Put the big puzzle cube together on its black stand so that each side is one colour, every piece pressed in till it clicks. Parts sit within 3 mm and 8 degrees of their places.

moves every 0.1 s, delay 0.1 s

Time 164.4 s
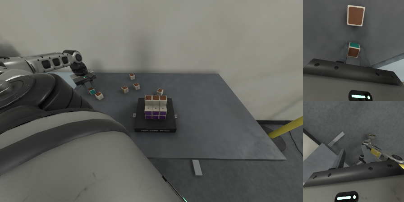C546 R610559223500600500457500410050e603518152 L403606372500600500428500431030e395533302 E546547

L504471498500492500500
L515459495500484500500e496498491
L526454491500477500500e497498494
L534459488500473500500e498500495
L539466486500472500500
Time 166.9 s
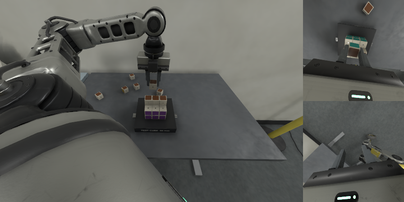C546 R610559223500600500457500410050e603517152 L501566337499600500600501491030e432523338 E546547

L500508500
hold
hold
hold
L499514499
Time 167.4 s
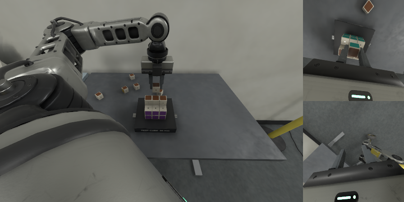C546 R610559223500600500457500410050e603518152 L504569336500600500600500499030e433523339 E546547

L500526498
L500525497
L500517497
L500512498
L500508500
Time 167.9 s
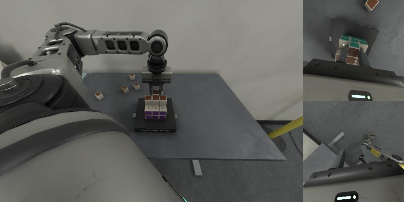C546 R610559223500600500457500410050e603518152 L504580335500600500600500499030e432526339 E546547

L500505500
hold
hold
L500505500500500500515
L500505500500500500514
hold
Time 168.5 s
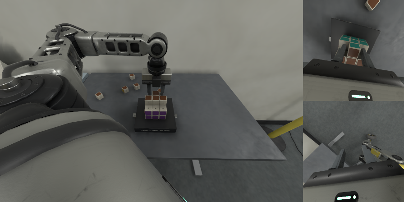C546 R610559223500600500457500410050e603518152 L504581335500600500600500499045e432526339 E546547

hold
L500497500
L501485500
L501474503500501500500
L505478518500507500500
